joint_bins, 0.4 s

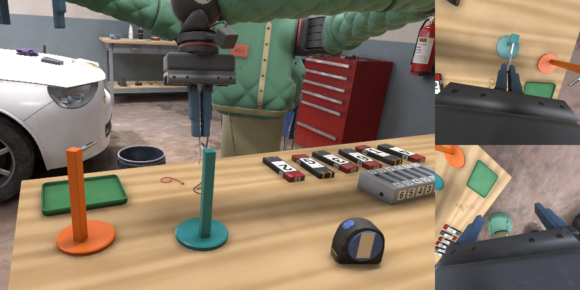R joints 115 52 -101 94 -75 98 -139, 807 -353 325, 0 0 -100, 0 -100 0, 110. L joints 105 22 -105 88 -91 82 -85, 882 9 174, 22 13 -97, 49 -87 0, 5. Torso joints 620. Camera 1415 145 340, -93 -18 -33, -22 97 6

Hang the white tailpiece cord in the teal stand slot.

128 128 128 128 128 128 128 255 128 128 128 128 127 127 128 13 128
